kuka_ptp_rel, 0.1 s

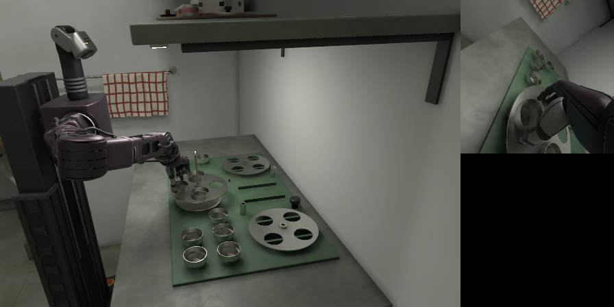R joints 114 63 -122 138 88 -38 -11, 355 -104 936, 14 -2 -99, 15 99 0, 46, tips 13 0 105, 13 79 106, 6 37 53, -8 35 49, -18 35 44. Torso joints 618. Base. Camera 499 -1017 1424, 3 92 -39, 100 -4 -3

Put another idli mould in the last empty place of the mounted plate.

PTP_REL {A1 0.88, A2 -2.74, A3 1.55, A4 1.06, A5 -2.13, A6 -0.37, A7 8.00}
GRIP(51.4)
SET_thumb({thumb_x -0.2, thumb_y 1.0, thumb_z 0.2})
SET_middle({middle_x 0.0, middle_y 0.0, middle_z 1.0})
